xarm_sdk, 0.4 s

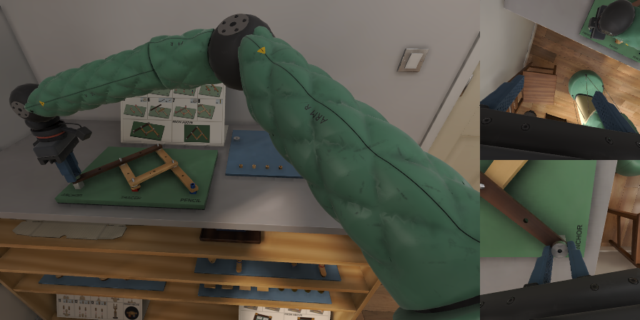R 701 410 67, -1 0 -100, -100 -8 1, 25. L 548 543 485, 0 0 -100, 0 -100 0, 110. Base. Head -6 34. Camera 148 -1 465, 82 -10 -57, -11 -99 1
right.set_servo_cartesian([701.0, 410.5, 67.2, 179.4, -0.2, -85.6])
right.set_gripper_position(191)
left.set_servo_cartesian([548.1, 542.5, 485.1, 180.0, 0.1, 0.0])
left.set_gripper_position(850)
base.move(0.0, 0.0, 0.0)
head.move(-6.4, 34.1)

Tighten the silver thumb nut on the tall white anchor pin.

right.set_servo_cartesian([701.0, 410.6, 66.4, 179.3, 0.1, -77.4])
right.set_gripper_position(293)
left.set_servo_cartesian([548.3, 542.9, 484.8, 179.9, 0.1, 0.0])
